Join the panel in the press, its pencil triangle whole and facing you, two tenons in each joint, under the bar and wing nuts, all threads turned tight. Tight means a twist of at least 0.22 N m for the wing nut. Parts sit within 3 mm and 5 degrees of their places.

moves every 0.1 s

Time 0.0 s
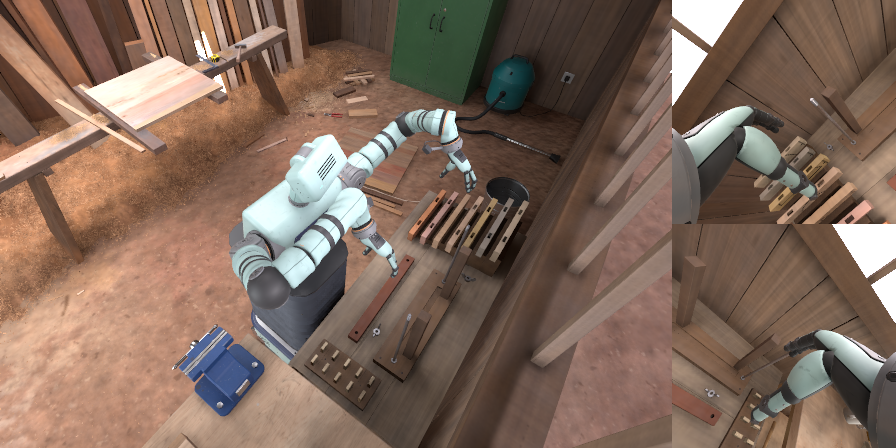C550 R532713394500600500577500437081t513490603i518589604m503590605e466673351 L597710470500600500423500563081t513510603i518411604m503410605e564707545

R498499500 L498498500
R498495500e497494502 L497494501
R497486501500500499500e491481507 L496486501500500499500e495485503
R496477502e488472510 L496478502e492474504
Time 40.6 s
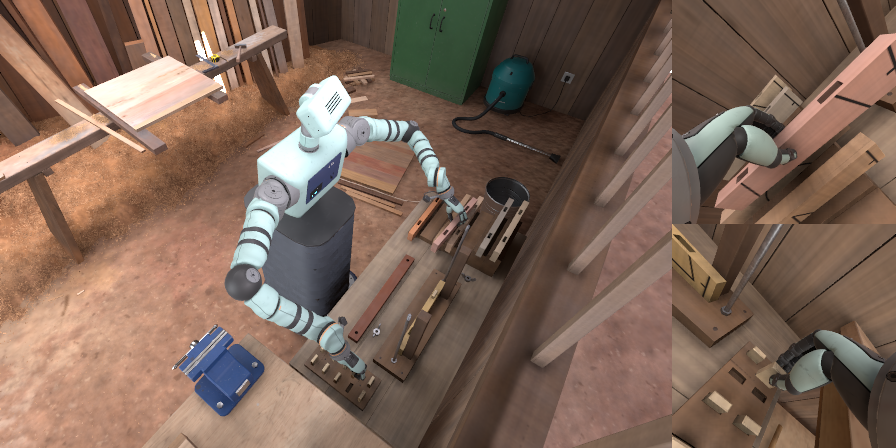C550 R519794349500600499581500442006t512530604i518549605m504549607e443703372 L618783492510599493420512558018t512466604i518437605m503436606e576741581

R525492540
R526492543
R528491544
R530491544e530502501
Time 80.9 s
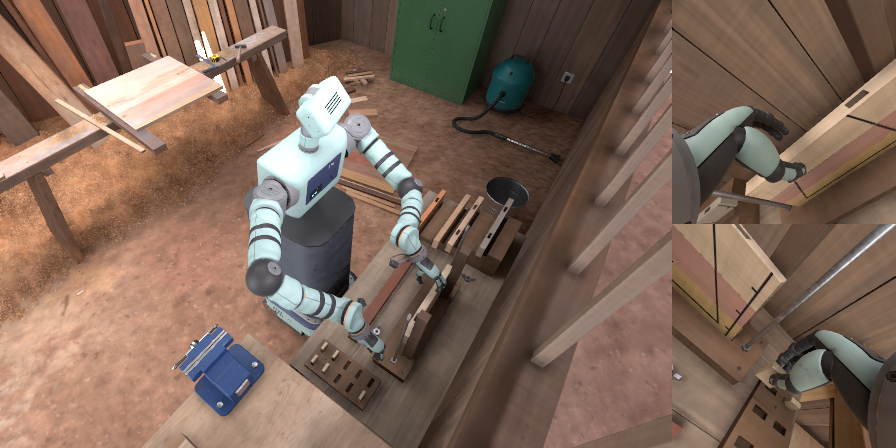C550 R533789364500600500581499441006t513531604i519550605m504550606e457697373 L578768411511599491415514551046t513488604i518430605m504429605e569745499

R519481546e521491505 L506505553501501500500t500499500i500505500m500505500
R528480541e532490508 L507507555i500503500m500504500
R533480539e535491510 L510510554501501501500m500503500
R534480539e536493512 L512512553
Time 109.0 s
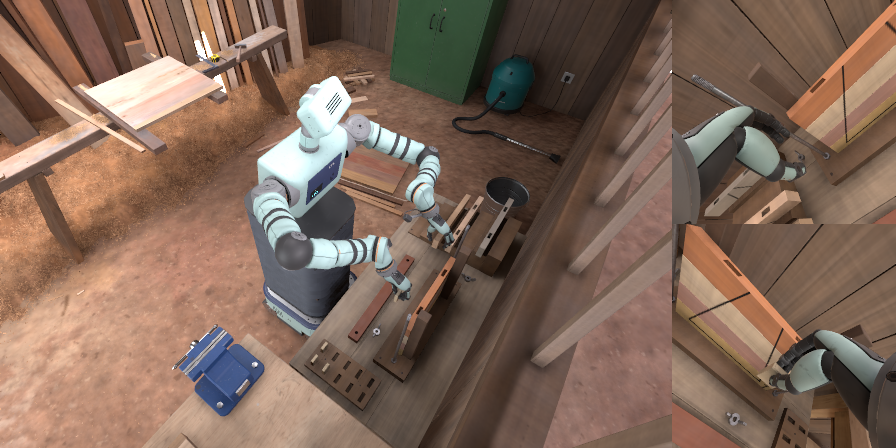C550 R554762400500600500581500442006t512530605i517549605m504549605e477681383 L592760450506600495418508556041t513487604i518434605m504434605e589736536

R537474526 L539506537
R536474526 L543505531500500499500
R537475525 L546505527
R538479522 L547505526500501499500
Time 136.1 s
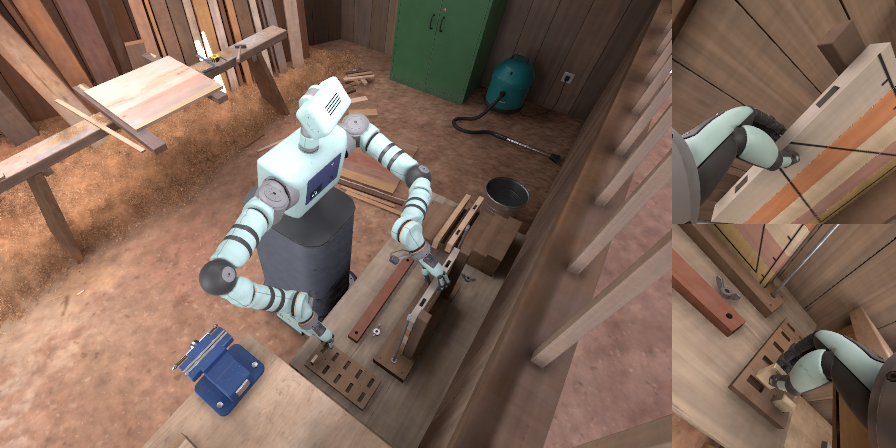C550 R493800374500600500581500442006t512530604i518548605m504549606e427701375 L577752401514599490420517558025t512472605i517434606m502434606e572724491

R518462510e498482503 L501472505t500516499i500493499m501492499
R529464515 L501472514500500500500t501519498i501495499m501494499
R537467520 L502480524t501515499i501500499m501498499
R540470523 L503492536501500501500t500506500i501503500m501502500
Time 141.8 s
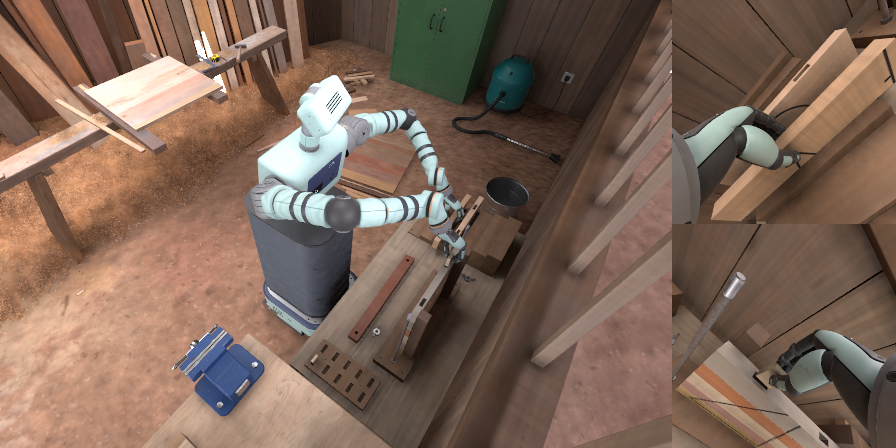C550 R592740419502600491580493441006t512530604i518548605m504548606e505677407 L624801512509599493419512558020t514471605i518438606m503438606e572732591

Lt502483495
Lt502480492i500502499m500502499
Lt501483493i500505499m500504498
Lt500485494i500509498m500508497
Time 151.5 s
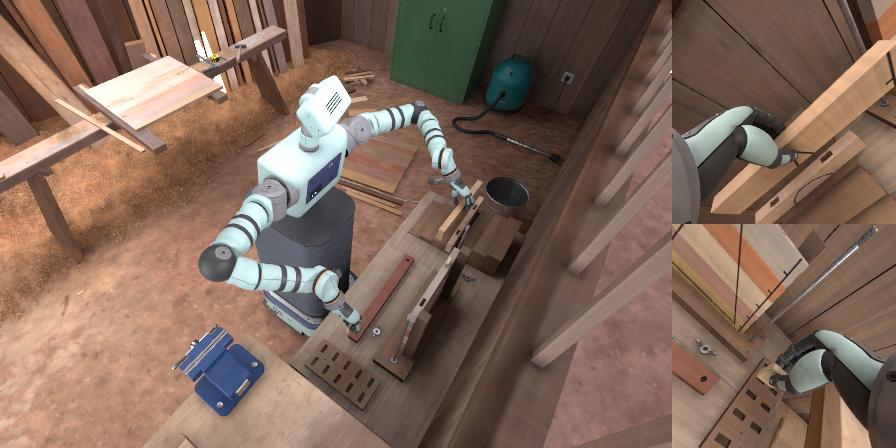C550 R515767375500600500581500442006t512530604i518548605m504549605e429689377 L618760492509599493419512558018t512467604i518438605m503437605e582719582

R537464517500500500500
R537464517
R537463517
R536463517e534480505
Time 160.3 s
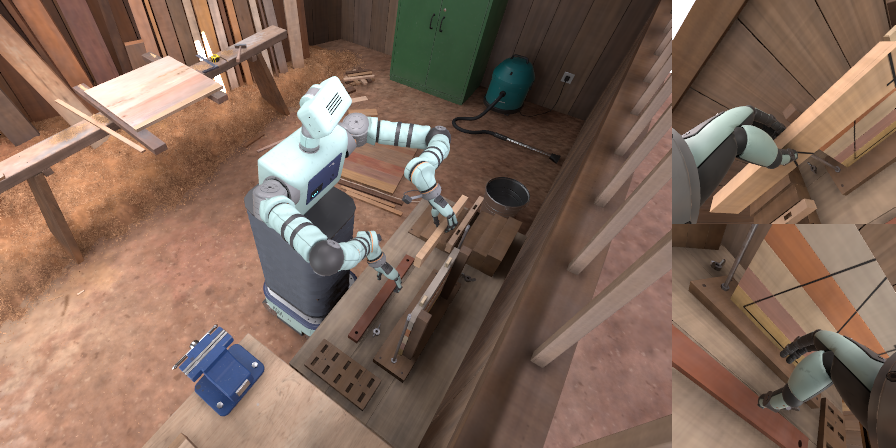C550 R548790423500600500581500442058t512504605i518574606m504575605e496700389 L585733442508599494418510556018t512468604i518438605m503437605e591709525

R497541512e513537507 L473490454
R497534506e507530504 L473494453499500501500
R498524503 L474495453
R499513501 L478496456499499500500
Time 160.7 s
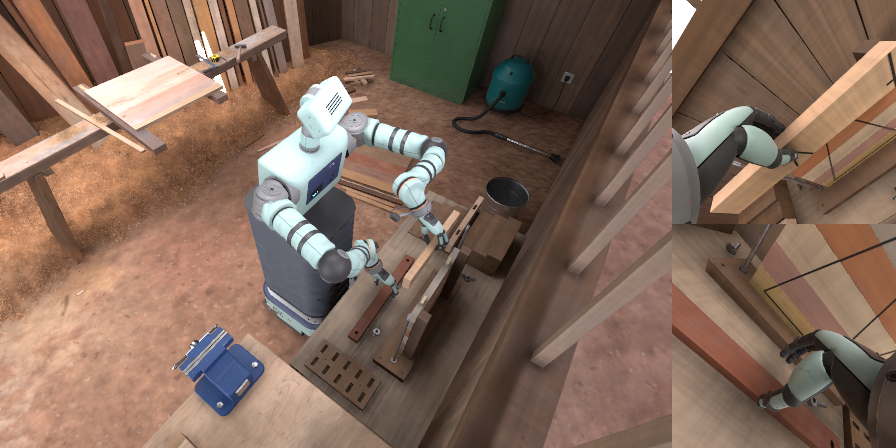C550 R547806427500600500582500442058t512504605i518574606m504575605e500713391 L573730421507600493418510556018t512467604i518438605m503437605e582705503

L485497461
L500497467
R500498501 L514499474
L518502482
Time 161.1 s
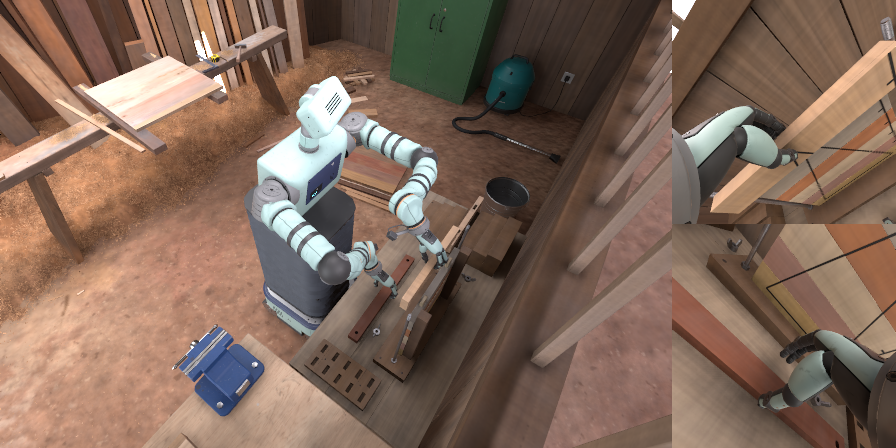C550 R547807426500600500582500442058t512504605i518574606m504575605e500714391 L572730405507600494417510555018t512468604i518438605m503437605e573705491

L515505490
L508506496
L503506500
L501504502
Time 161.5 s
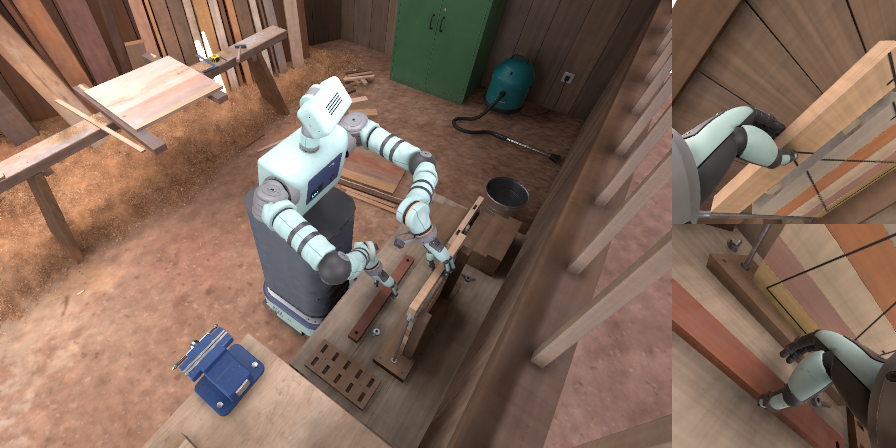C550 R547807426500600500582500442058t512504605i518574606m504575605e500714391 L576733402507599493417510555018t512468604i518438605m503437605e571707489

L500502502
hold
hold
hold
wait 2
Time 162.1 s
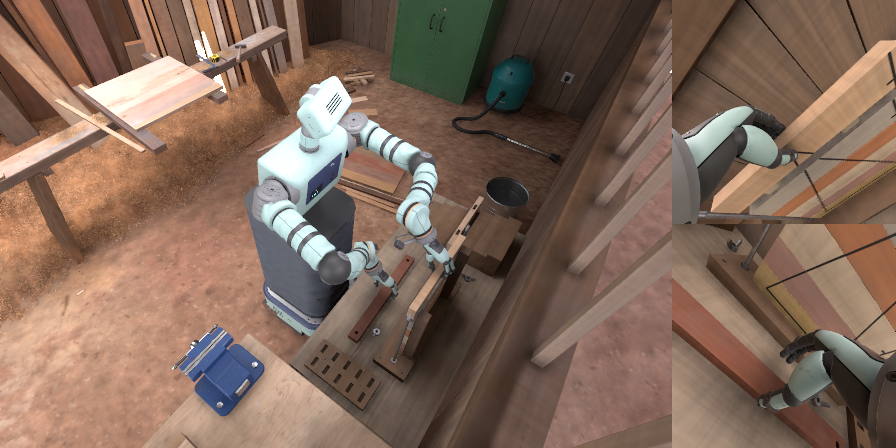C550 R547807426500600500582500442058t512504605i518574606m504575605e500714391 L576734402507599493417510555018t512468604i518438605m503437605e572708489

R500498502 L499497503
hold
hold
hold
R500507502500499500500
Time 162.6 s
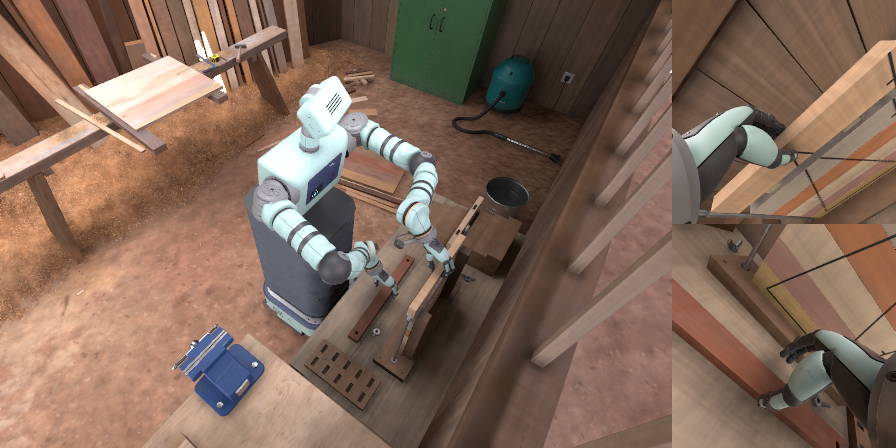C550 R547807427500600500582500442058t512504605i518574606m504575605e500714392 L576734402507599493417510555018t512468604i518438605m503437605e572708490

R500516503
R500517502
R500516502
R499515501e502512504
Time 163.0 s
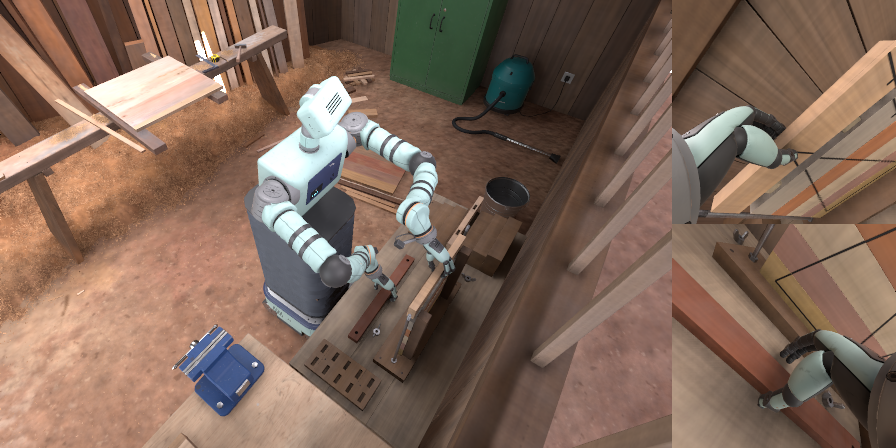C550 R548815427500600500582500443058t512504605i518574606m504575605e501721393 L576734402507599493417510555018t512468604i518438605m503437605e572708490

R499512501
R499506501
hold
hold
Rt501506500i500494500m500494500
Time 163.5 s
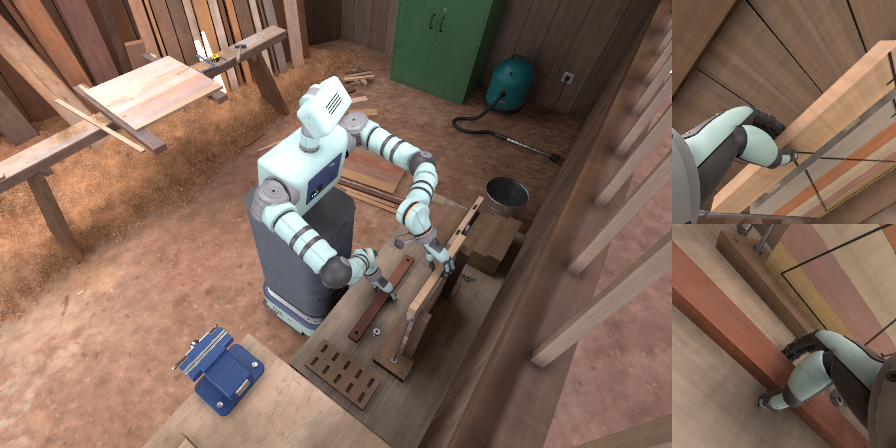C550 R548818427500600500582500443058t512504605i518574606m504575605e501723394 L576734402507599493417510555018t512468604i518438605m503437605e572708490

Rt503517500i500485500m500488500
Rm500488500
Ri500489500m500488500
Rt501509499i500492499
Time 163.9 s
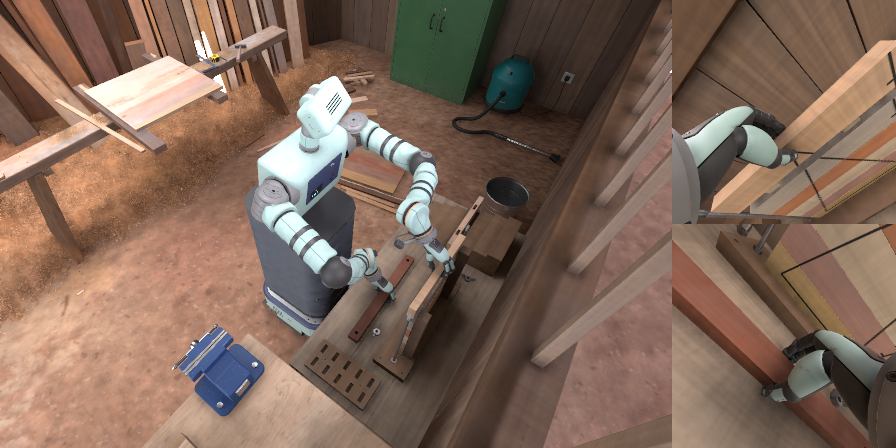C550 R548818427500600500582500443037t514514605i518563606m504564606e501723394 L576734402507599493417510555018t512468604i518438605m503437605e572708490

Rt502514498i500488498m500489499
Rt502518497m500487498
R499499501t502521496
Rt502524496i499490498
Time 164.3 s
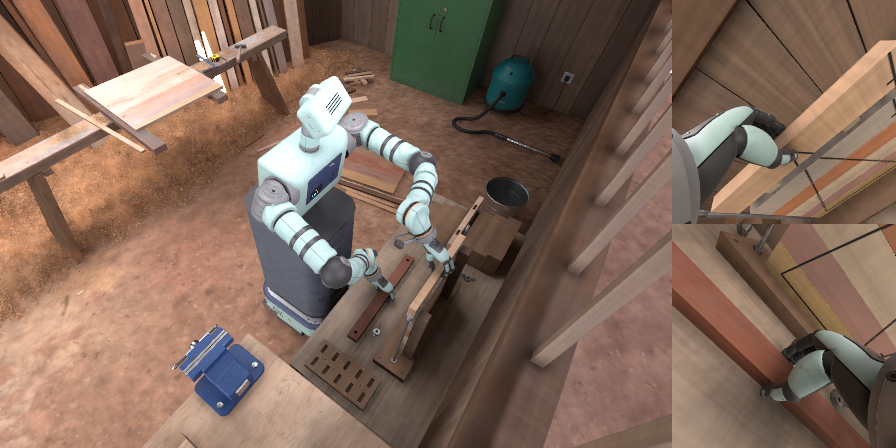C550 R548818427500600500582500443035t515514606i518561606m503561607e501723394 L576734402507599493417510555018t512468604i518438605m503437605e572708490

Rt501527495
hold
hold
L501498502501499501500
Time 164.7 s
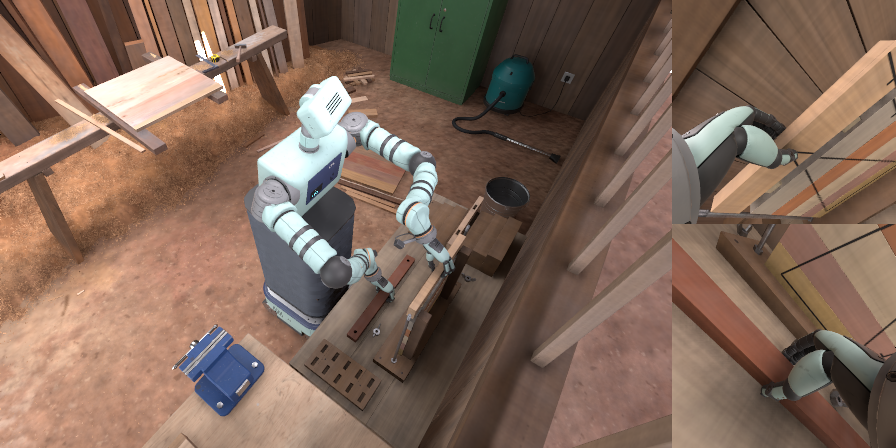C550 R548818427500600500582500443034t515515606i518562606m503561607e501723394 L576734402507599493417510555018t512468604i518438605m503437605e572708490

L502499502
L502499501
L502499501500499500500
hold
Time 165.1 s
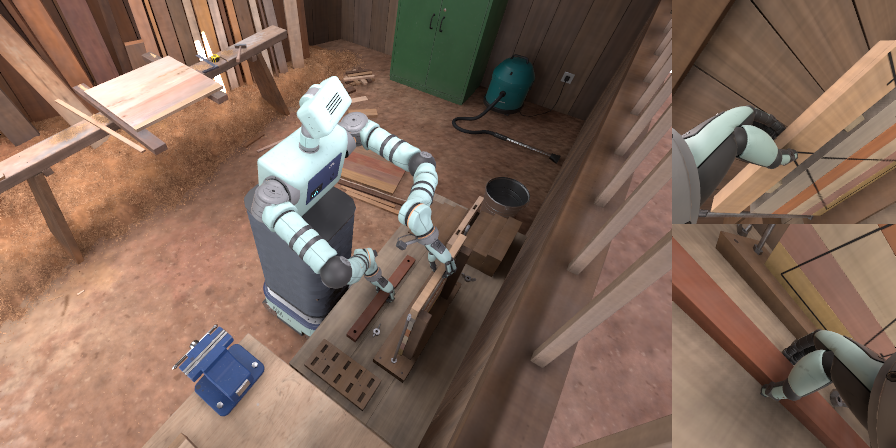C550 R548818427500600500582500443034t515515606i518562606m503561607e501723394 L578735402506600494416509554018t512468604i518438605m503437605e572708489

L499499502
L499499502
L500500501
L500501501
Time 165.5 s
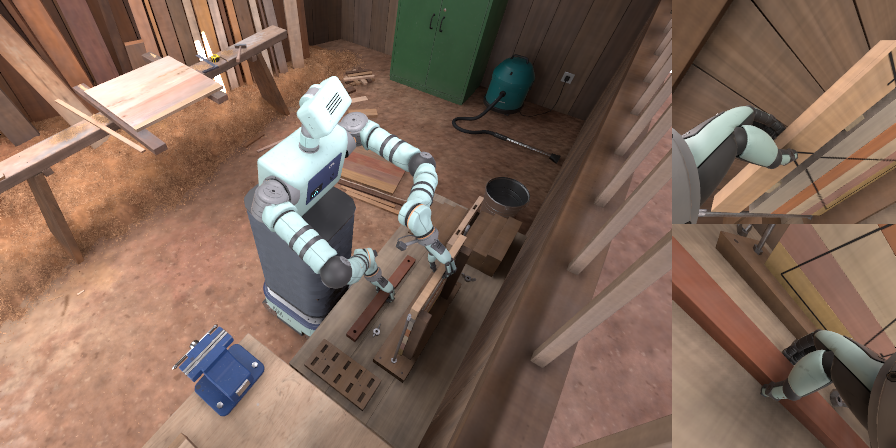C550 R548818427500600500582500443034t515515606i518562606m503561607e501723394 L578736402507600494416509554018t512468604i518438605m503437605e572708489

L499503501
L499505501
L499506501
L499507502
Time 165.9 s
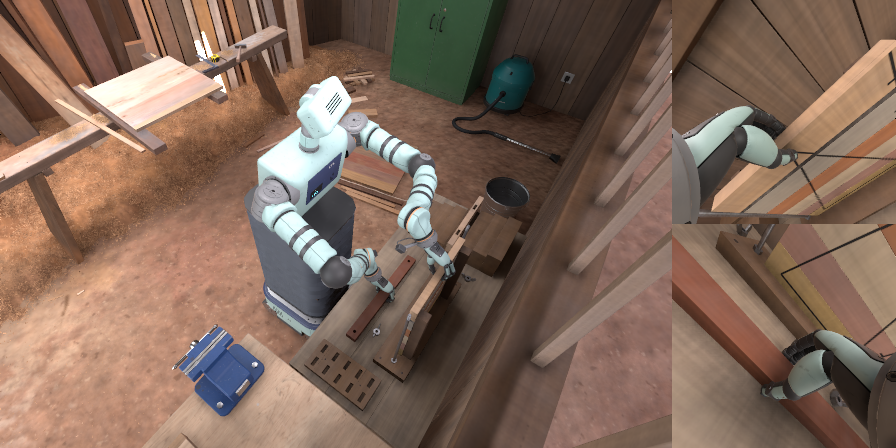C550 R548818427500600500582500443034t515515606i518562606m503561607e501723394 L577739402507600494416509554018t512468604i518438605m503437605e572710489

L499507502
hold
L499499501
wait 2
L500499501t499499499i500504499m500504499
Lt500499500i500501500m500501500
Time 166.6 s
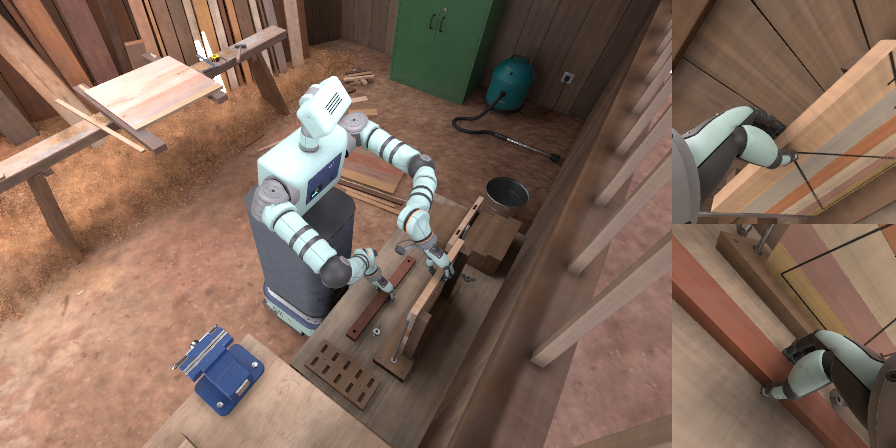C550 R548818427500600500582500443034t515515606i518562606m503561607e501723394 L578741402507600494416509554019t512469605i518438605m503438605e572711490

L500499501t500501500i500499500m500499500
L500499501i500497500m500497500
L501498500t500501500i500497500m500497500
L502495500t500502500i500497500m500497500
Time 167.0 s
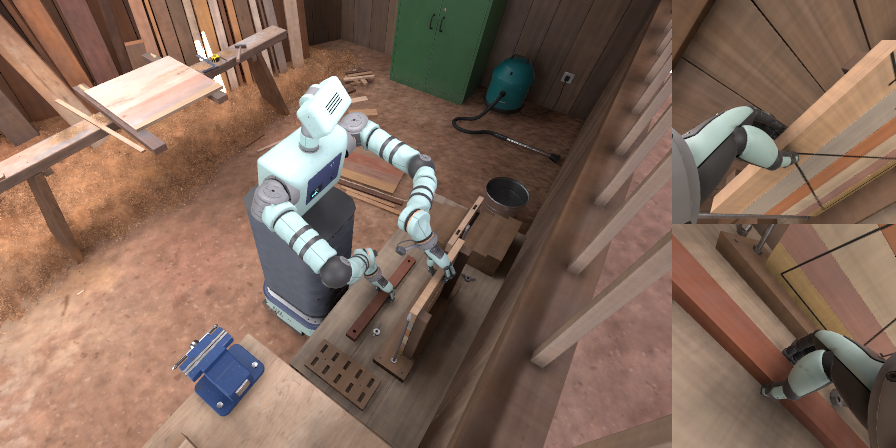C550 R548818427500600500582500443034t515515606i518562606m503561607e501723394 L578740402507600494416509554024t511471605i518436605m503435605e572711489

L501483500t501513499i500491500m500492500
L500472503t501519498i500493500m500493500
L499472511t501518498i500496500m500496500
L499479520500501500500t500508499i500501500m500501500
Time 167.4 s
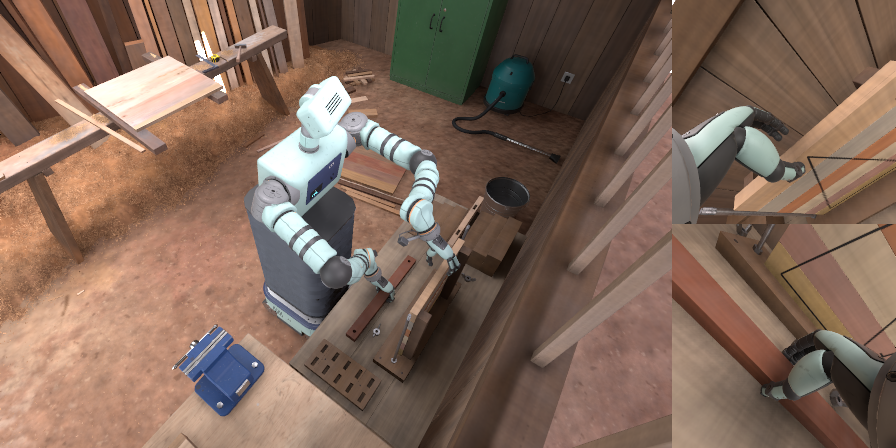C550 R548818427500600500582500443034t515515606i518562606m503561607e501723394 L578731404507600494416509554047t512488604i518429605m503428605e572706490

L499490531501501501500t500501500i500503500m500504500
R500497501 L500500542t500498501i500504500m500505500
R500485501 L503505549501500501500i500504500m500504500
R500470501 L506508552502501502500
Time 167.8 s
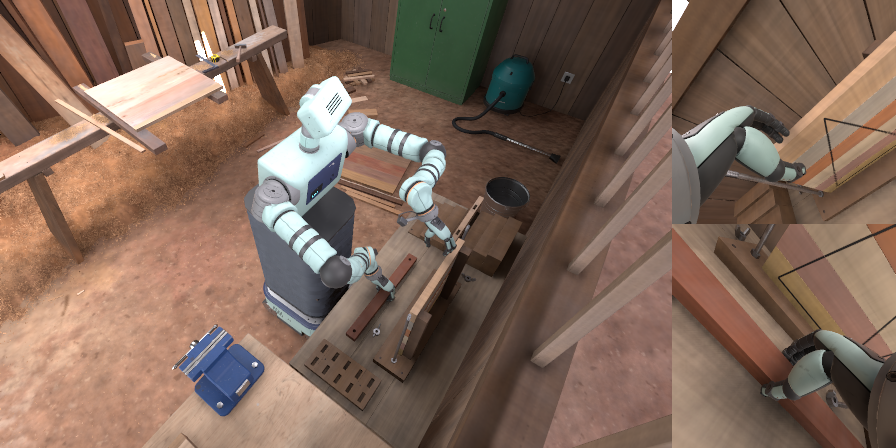C550 R548814427500600500582500443034t515515606i518562606m503562608e501722393 L579731422505600494417508555042t512488604i518433605m503433605e582707503

R501457499e498466494 L510509552
R504448497e497459496 L515509551502500501500
R507446494e493456495 L519509551502500502500
R510447492e491457497 L520509550502501502500
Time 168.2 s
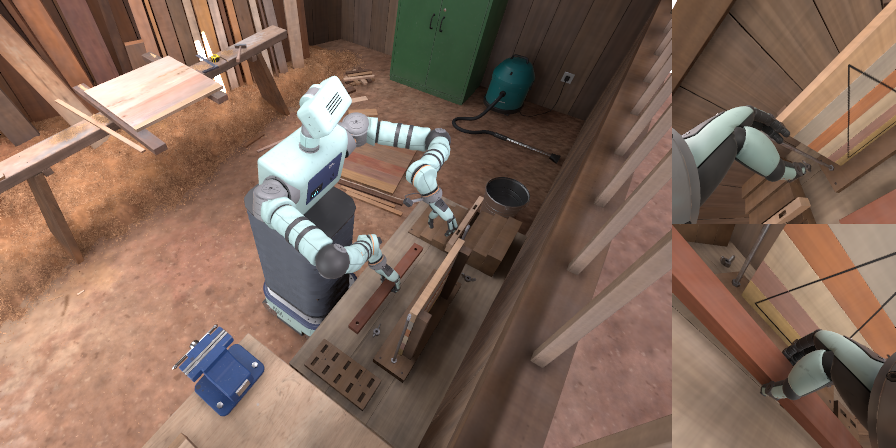C550 R550793425500600500582500443034t515515606i518562606m503562608e498705390 L587736445503600496417505556041t512487604i518434605m503434605e591710525

R511447491e488460497 L520510550502501501500
R512446490e487460500 L519510550502501501500
R511448489500501500500 L519510549
R510447490 L520509549502500501500
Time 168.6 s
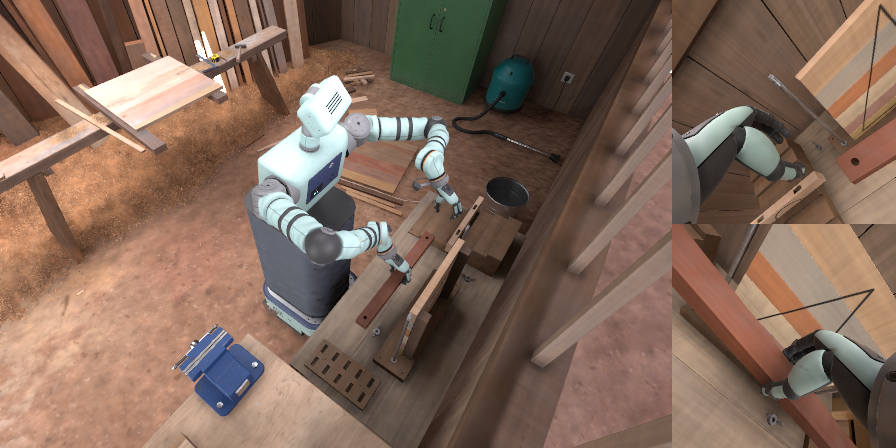C550 R555770420500600500582500442034t515515606i518563606m503562608e492687390 L596740466502600497418503557041t512487604i518434605m503434605e593714549

R508448491 L519510549502500502500
R508447492 L519509548502501502500
R507446492 L518508545
R507446493 L515507540
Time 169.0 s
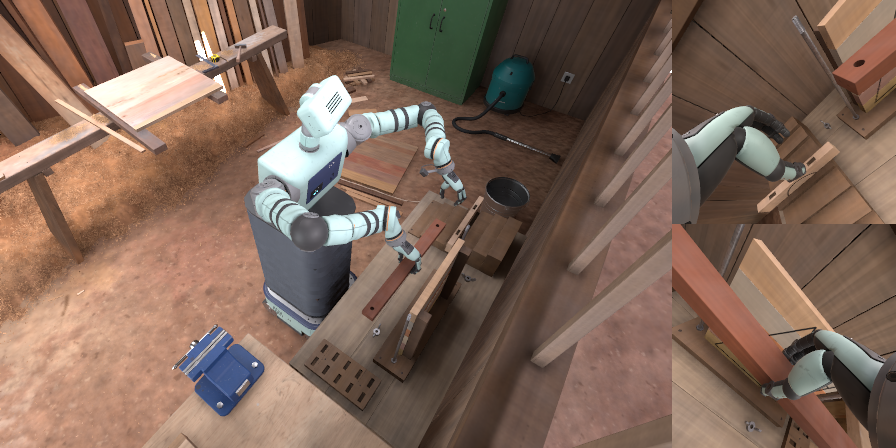C550 R559748417500600500582500442034t515515606i518563606m503562608e484674390 L604745487500600499419501558041t512487604i518434605m503434605e587713572

R506447493 L512505532501500500500
R506447493 L508503522
R506450493 L504500511501500500500
R505454493
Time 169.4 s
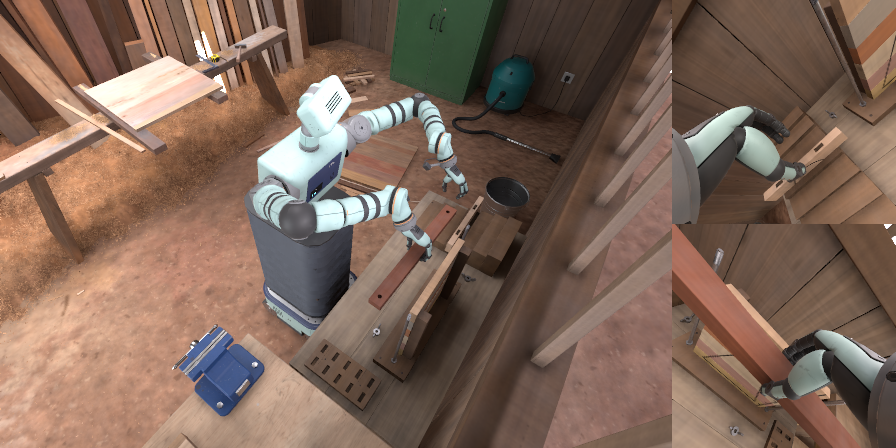C550 R562726414500600500582500442034t516515606i518563606m503562608e478666393 L608746495500600500419500558041t512487604i518434605m503434605e581710582

R504464494
R502474496
R500484498500501499500
R499493500
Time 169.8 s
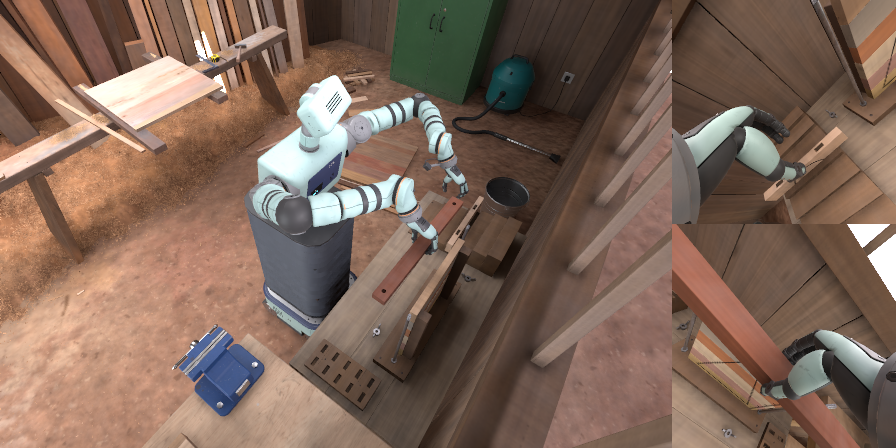C550 R564717412500600500581500442034t516515606i518563606m503562608e476662394 L608746495500600500419500558041t512487604i518434605m503434605e581710582

hold
hold
hold
hold
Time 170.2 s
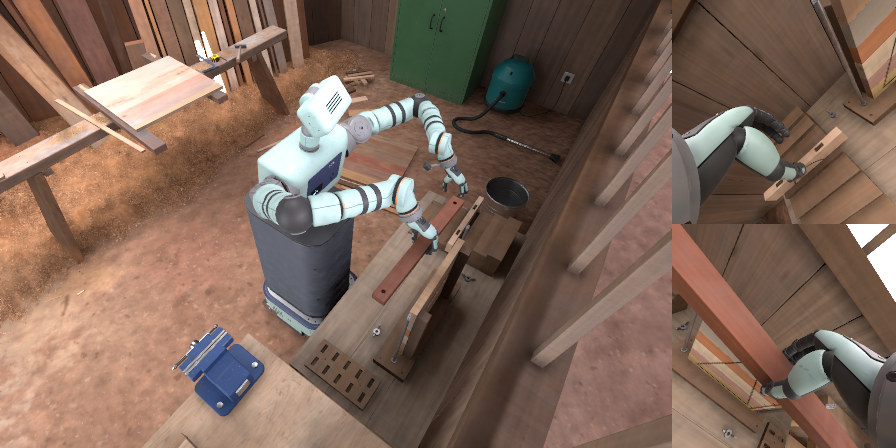C550 R564717412500600500581500442034t516515606i518563606m503562608e477662394 L608746495500600500419500558041t512487604i518434605m503434605e582710582

R498498499 L498499499
R497498499 L497499499
hold
R498498499
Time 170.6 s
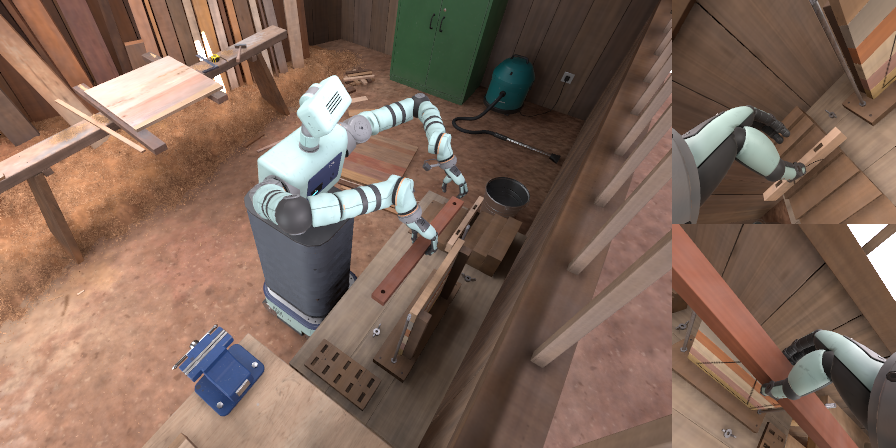C550 R564717412500600500581500442034t516515606i518563606m503562608e476662394 L608746494500600500419500558041t512487604i518434605m503434605e582710582

hold
hold
B504500500
B515500500
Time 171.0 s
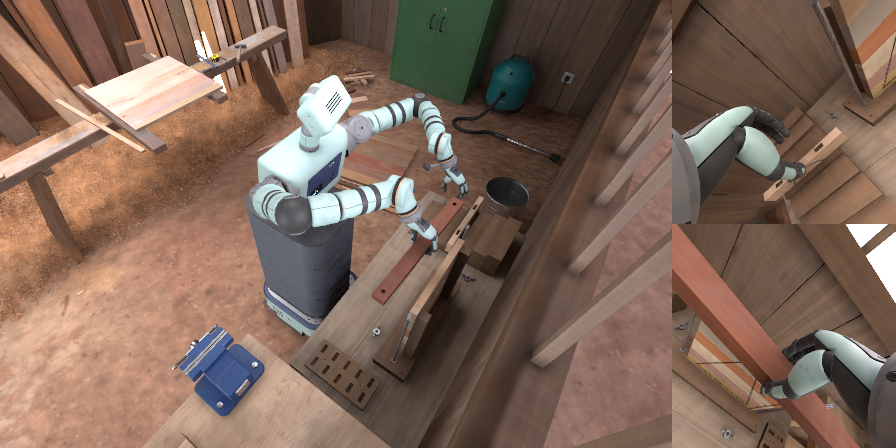C550 R564716412501600500581500442034t516515606i518563606m503562608e477663394 L608746494500600500419500558041t512487604i518434605m503434605e582710582

B528500501
R504501496500500501500 B534500501
R505502496 B531500500
B519500500
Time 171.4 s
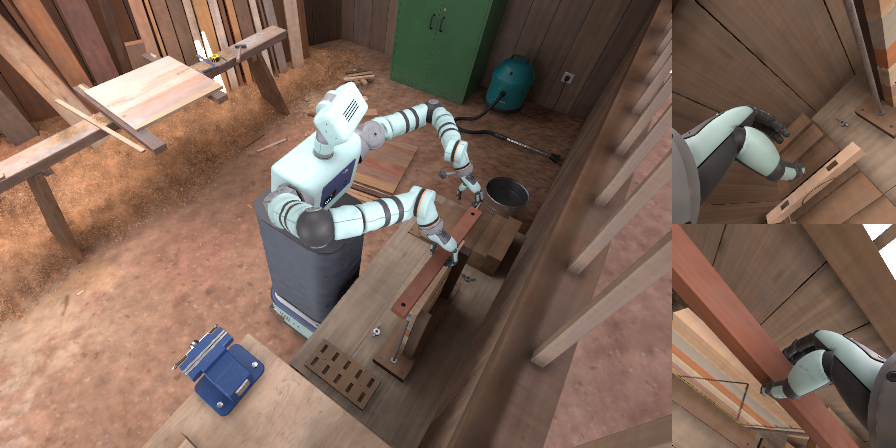C550 R578718402499600501581501442034t516515606i518563606m503562608e488663386 L621748485499600501419499558041t512487604i518434605m503434605e593711574

hold
L489492507499500499500
hold
hold
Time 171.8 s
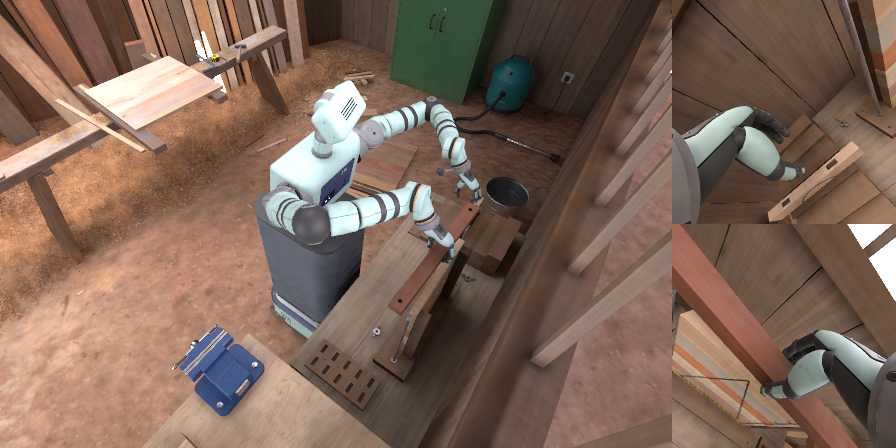C550 R574715405501600499581499442034t516515606i518563606m503562608e488662386 L618745487500600500419501558041t512487604i518434605m503434605e593710574

hold
hold
hold
hold
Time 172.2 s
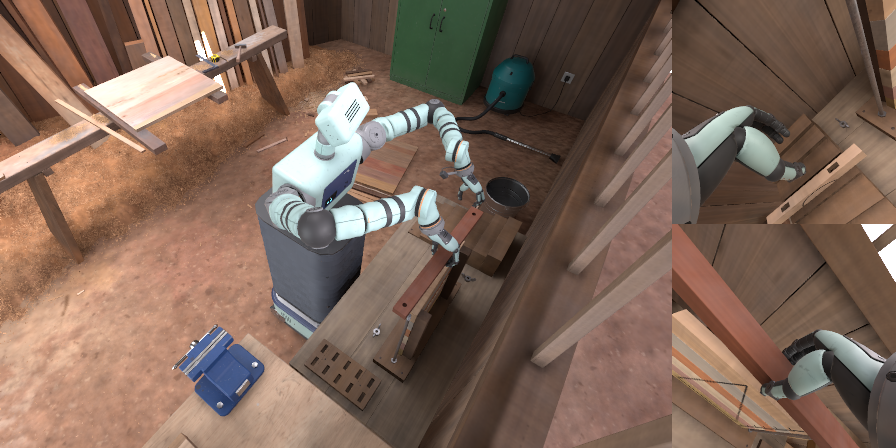C550 R577717403500600500581500442034t516515606i518563606m503562608e489663385 L620747485499600500419499558041t512487604i518434605m503434605e594711573

hold
R498496501 L498499500500501500500
R504493496499498501500 L502508492501507500500
R509489493498497503500 L505517484501513500500
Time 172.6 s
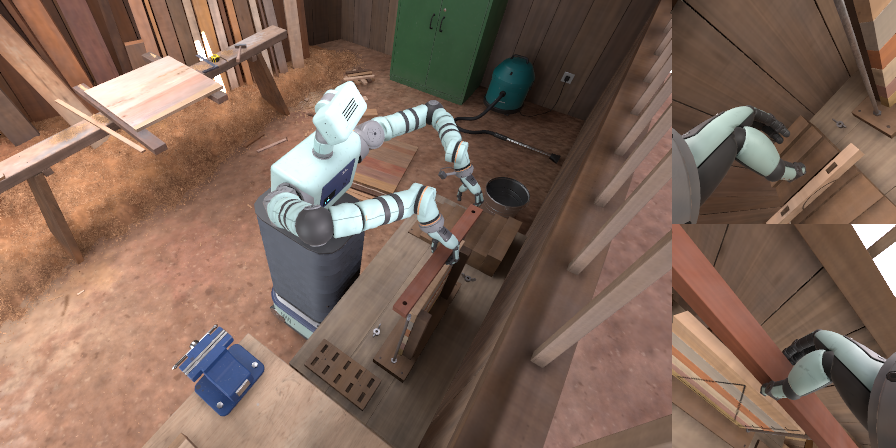C550 R577715403499600499582500443034t516515606i518563606m503562608e489663386 L620749484500600501423499564041t512487604i518434605m503434605e594712573

R509488494497497503500 L506521481501516500500
R506488496497497502500 L505522481501517500500
R501490498 L504521481501518500500
R499494500500499500500 L504521481501518500500
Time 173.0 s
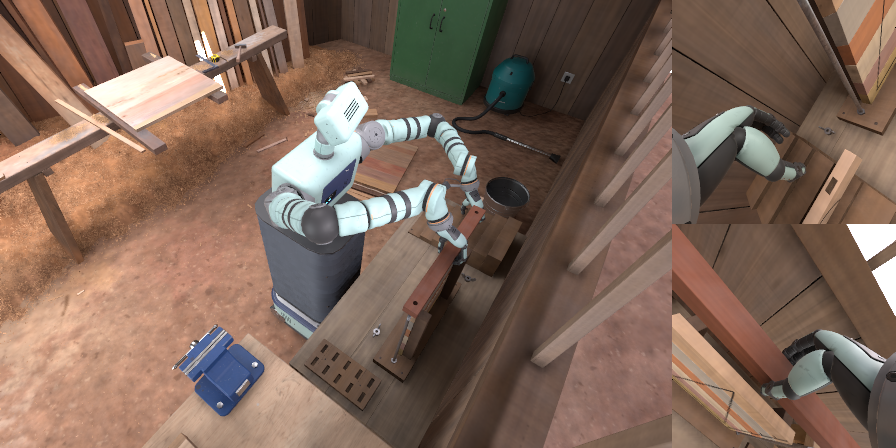C550 R580712401496600496584501446034t516515606i518563606m503562608e492662387 L623760475499600503443497582041t512487604i518434605m503434605e597722566

L504521481501518500500
L505522481501518500500
L505522481501517500500
L505521481501517500500
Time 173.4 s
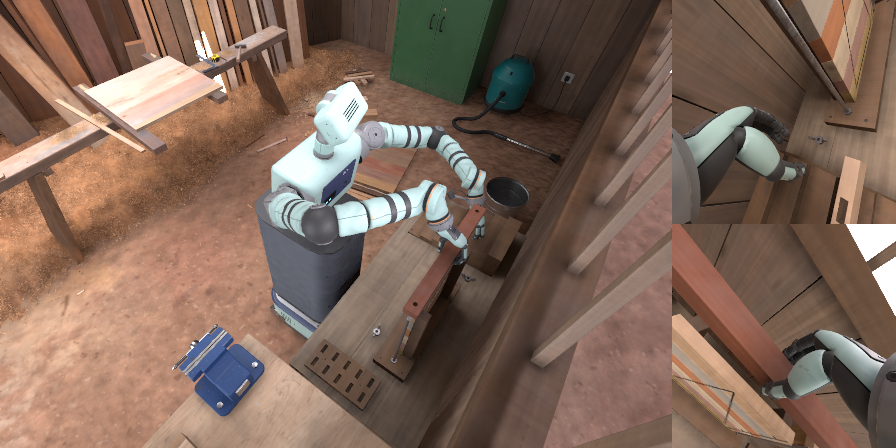C550 R580712401496600496584502446034t516515606i518563606m503562608e492662387 L626770467499600505467495594041t512487604i518434605m503434605e599731558

L505521481501518500500
L504521481501518500500
L504521481501517500500
L505522481501517500500
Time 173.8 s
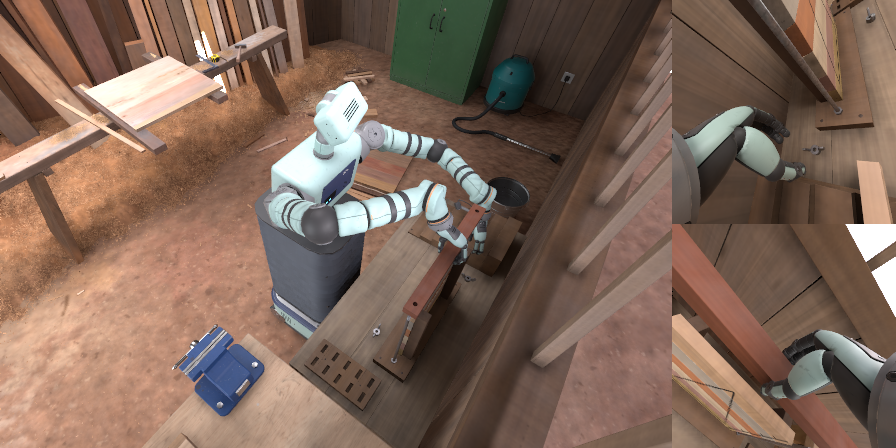C550 R580712401496600496584501446034t516515606i518563606m503562608e492662387 L629781458500600507493493599041t512487604i518434605m503434605e599738546

L505522481501518499500
L505522482501518499500
L504522484501517500500
L503523486501516500500
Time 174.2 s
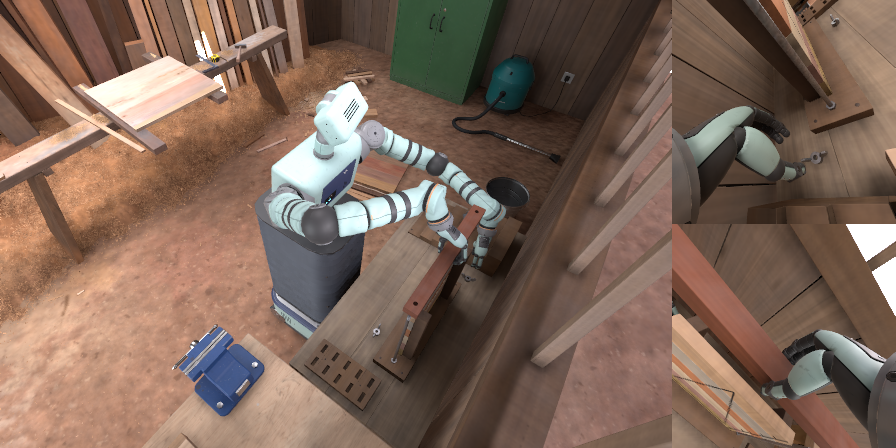C550 R580712401496600496584501446034t516515606i518563606m503562608e492662387 L631792450501600509520491598041t512487604i518434605m503434605e598743532

L502528489500510499500
L501532493500504499500
L500529497
L499523500
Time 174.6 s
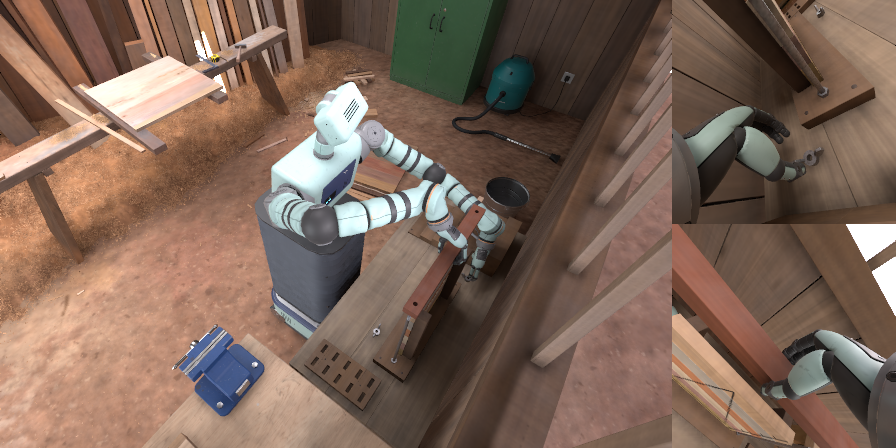C550 R580712401496600496584501446034t516515606i518563606m503562608e492662387 L632805448502600509527491596041t512487604i518434605m503434605e595747521

L499513501
hold
L498499500
hold
